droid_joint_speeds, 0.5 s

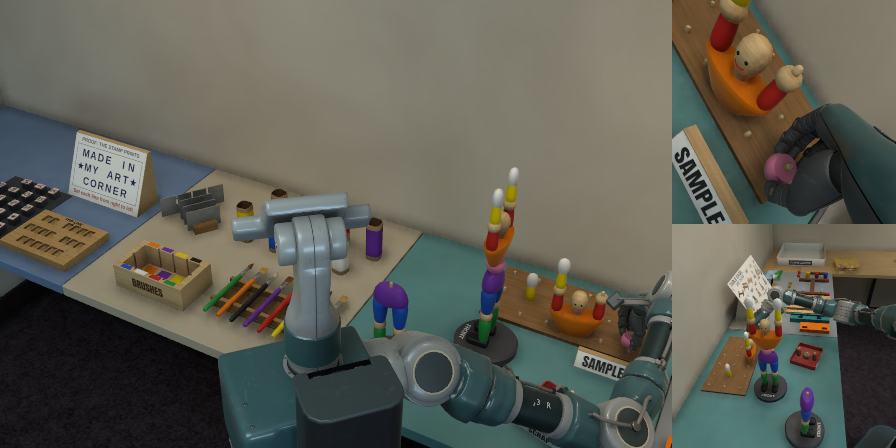R joints -35 56 66 72 75 -71 -33, 263 -731 53, 0 -1 -100, 95 -30 0, 30, tips 15 24 125, 21 69 126, 4 70 126, -12 63 121, -28 65 110. Torso joints 574. Base. Camera -730 219 1187, 78 -26 -57, -32 -95 -1

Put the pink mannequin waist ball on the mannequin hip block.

[-0.25, -0.25, 0.41, 0.79, 0.06, -0.40, 0.29, 0.85, 0.000, 0.000, -0.001, -0.001, 0.001, 0.000, 0.000, 0.000, 0.000, 0.000, 0.000, 0.000, 0.000, 0.000, 0.000, -0.001, 0.000, 0.000, 0.000]
